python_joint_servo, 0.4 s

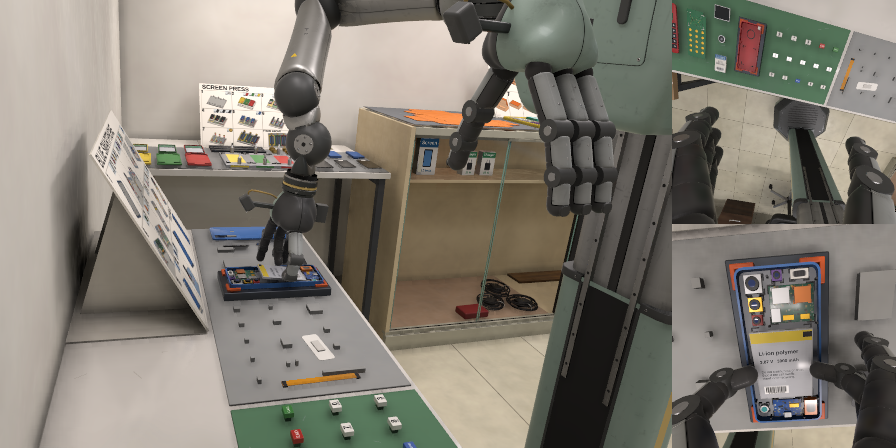R joints 83 58 -121 116 -53 -26 -119, 413 -299 892, 13 -2 -99, -15 -99 0, 49, tips 0 -34 131, 23 78 144, 0 32 133, -23 78 145. L joints 138 40 -126 131 -65 24 -95, 409 197 1191, 0 0 -100, 0 -100 0, 126, tips 0 76 145, 23 -74 147, 0 -74 147, -23 -74 147. Torso joints 879. Base. Camera 769 556 1282, -45 -84 -30, -89 44 9
right.servo_j([1.443, 1.011, -2.116, 2.032, -0.923, -0.458, -2.080])
right.gripper.move(0.049)
right.move_thumb(0.000, -0.034, 0.131)
right.move_index(0.023, 0.078, 0.144)
right.move_middle(0.000, 0.032, 0.133)
right.move_ring(-0.023, 0.078, 0.145)
left.servo_j([2.402, 0.703, -2.203, 2.292, -1.140, 0.427, -1.658])
left.gripper.move(0.126)
left.move_thumb(0.000, 0.076, 0.145)
left.move_index(0.023, -0.074, 0.147)
left.move_middle(0.000, -0.074, 0.147)
left.move_ring(-0.023, -0.074, 0.147)
torso.move(0.879)
base.move(0.000, 0.000, 0.000)

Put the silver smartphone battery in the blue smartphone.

right.servo_j([1.443, 1.013, -2.116, 2.034, -0.923, -0.461, -2.080])
right.gripper.move(0.047)
right.move_thumb(0.000, -0.034, 0.132)
right.move_index(0.023, 0.078, 0.145)
right.move_middle(0.000, 0.032, 0.134)
